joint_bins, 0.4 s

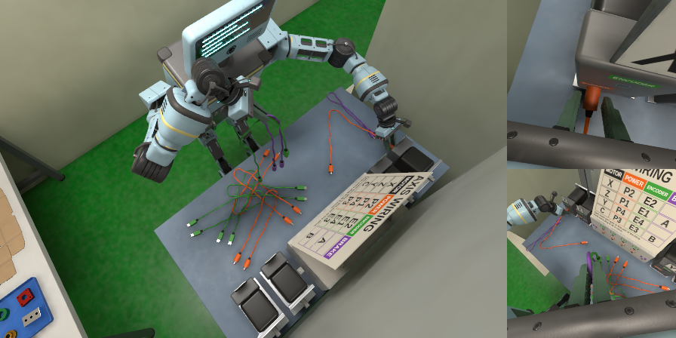R joints 139 31 -57 97 105 -96 27, 433 -80 546, 40 47 -79, 77 -64 0, 6. L joints 94 55 -82 68 74 -49 17, 666 467 47, 52 0 -86, 0 -100 0, 31. Torso joints 440. Base. Camera 807 -381 1198, -37 23 -90, 64 76 -7

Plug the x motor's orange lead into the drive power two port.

128 128 128 128 128 128 128 0 133 155 131 180 118 113 149 73 128 128 128 128
